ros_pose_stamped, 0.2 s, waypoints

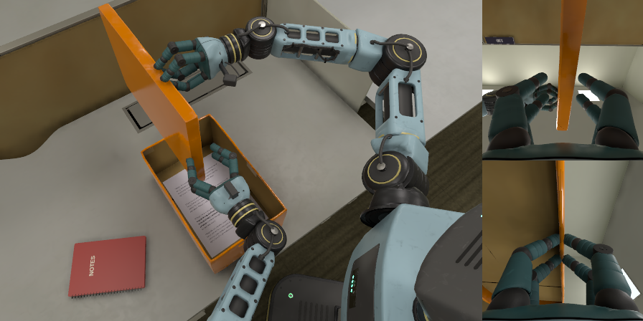R 550 -367 489, 80 61 -1, 0 0 100, 0, tips 19 -9 129, 19 7 128, -19 6 128, -19 -9 129. L 452 -253 360, 71 -71 0, 71 71 0, 44, tips 19 30 131, 19 -30 131, -19 -30 131, -19 30 130. Camera 310 71 995, 9 -47 -88, -98 -18 0
right_pose: {position: {x: 0.5499, y: -0.3668, z: 0.4891}, orientation: {x: 0.315, y: 0.635, z: 0.632, w: 0.313}}
right_gripper: {position: 0.0000}
right_thumb: {thumb_x: 0.0186, thumb_y: -0.0087, thumb_z: 0.1286}
right_index: {index_x: 0.0186, index_y: 0.0067, index_z: 0.1284}
right_middle: {middle_x: -0.0186, middle_y: 0.0064, middle_z: 0.1285}
right_ring: {ring_x: -0.0186, ring_y: -0.0087, ring_z: 0.1294}
left_pose: {position: {x: 0.4523, y: -0.2527, z: 0.3596}, orientation: {x: 0.270, y: 0.654, z: -0.270, w: 0.653}}
left_gripper: {position: 0.0436}
left_thumb: {thumb_x: 0.0186, thumb_y: 0.0300, thumb_z: 0.1310}
left_index: {index_x: 0.0186, index_y: -0.0298, index_z: 0.1313}
left_middle: {middle_x: -0.0186, middle_y: -0.0298, middle_z: 0.1313}
left_ring: {ring_x: -0.0186, ring_y: 0.0300, ring_z: 0.1305}

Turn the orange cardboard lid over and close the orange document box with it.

right_pose: {position: {x: 0.5499, y: -0.3670, z: 0.4894}, orientation: {x: 0.314, y: 0.635, z: 0.632, w: 0.314}}
right_thumb: {thumb_x: 0.0186, thumb_y: 0.0135, thumb_z: 0.1155}
right_index: {index_x: 0.0186, index_y: -0.0259, index_z: 0.1048}
right_middle: {middle_x: -0.0186, middle_y: -0.0261, middle_z: 0.1041}
right_ring: {ring_x: -0.0186, ring_y: 0.0291, ring_z: 0.0976}
left_pose: {position: {x: 0.4566, y: -0.2548, z: 0.3589}, orientation: {x: 0.276, y: 0.650, z: -0.265, w: 0.657}}
left_gripper: {position: 0.0320}
left_thumb: {thumb_x: 0.0186, thumb_y: 0.0240, thumb_z: 0.1300}
left_index: {index_x: 0.0186, index_y: -0.0198, index_z: 0.1293}
left_middle: {middle_x: -0.0186, middle_y: -0.0198, middle_z: 0.1293}
left_ring: {ring_x: -0.0186, ring_y: 0.0210, ring_z: 0.1295}
